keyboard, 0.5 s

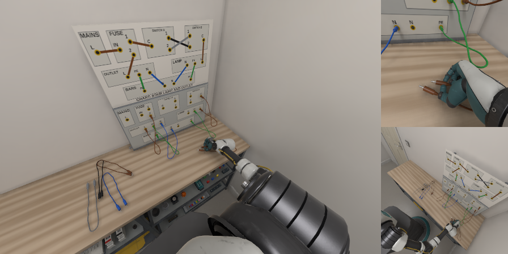R 99 753 585, -53 85 -1, -4 -1 100, 2, tips 18 33 107, 18 56 108, 6 43 74, -10 40 66, -21 39 59. Base. Head -38 43. Camera 750, 0 68 73, 100 0 0

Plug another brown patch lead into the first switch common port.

> r21 w1 x2 thumb 2 18 -10 index 3 -16 -10 middle 0 0 -6 ring 0 0 -5 little 0 1 -4
